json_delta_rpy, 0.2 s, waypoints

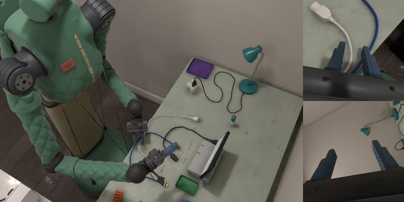R 683 35 323, 27 96 4, -20 10 -97, 69. L 433 41 55, 44 -47 -77, -74 -68 -1, 32. Camera 1088 -504 1663, -40 41 -82, 77 63 -6

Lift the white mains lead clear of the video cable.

{"right": {"position": {"x": 0.7, "y": -0.1, "z": -0.6}, "rotation": {"roll": 0.0, "pitch": 0.8, "yaw": -0.2}}, "left": {"position": {"x": 5.6, "y": -6.6, "z": -24.9}, "rotation": {"roll": -0.5, "pitch": -0.5, "yaw": 0.3}, "grip": 0.21}}
